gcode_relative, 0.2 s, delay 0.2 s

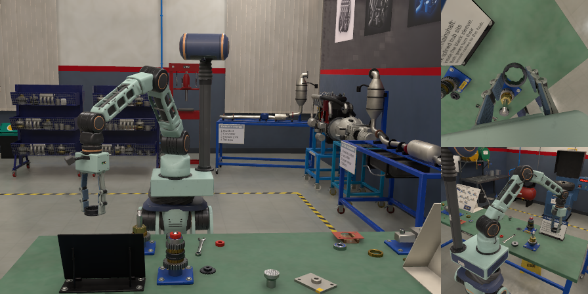R 517 -270 185, 1 0 -100, -54 -84 0, 58. Base. Camera 2015 1 628, -98 10 -16, 10 100 2

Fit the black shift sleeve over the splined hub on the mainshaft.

G91 G1 X-23.4 Y42.5 Z4.3 A-0.2 B0.0 C-0.3 S48.9
